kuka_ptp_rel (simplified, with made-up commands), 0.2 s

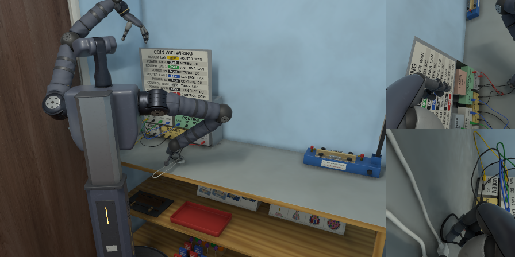R joints 49 70 -113 127 -34 -60 53, 385 -293 778, 53 -47 -71, 67 74 0, 11, tips 15 28 124, 15 66 126, 6 43 75, -10 40 66, -22 39 60. L joints 143 -3 -85 42 -46 96 156, 423 -93 1450, 15 16 -97, -13 98 15, 96, tips 15 12 123, 21 -106 124, 4 -106 125, -13 -107 122, -28 -104 102. Torso joints 702. Base. Camera -1350 -373 1599, 94 -1 -35, -2 -100 -3

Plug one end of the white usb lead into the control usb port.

R: PTP_REL {A1 -0.32, A2 0.81, A3 -0.13, A4 0.15, A5 -0.80, A6 0.41, A7 0.44}
R: GRIP(11.4)
L: PTP_REL {A1 -0.03, A2 -0.01, A3 -0.01, A4 -0.06, A5 -0.01, A6 0.01, A7 -0.05}
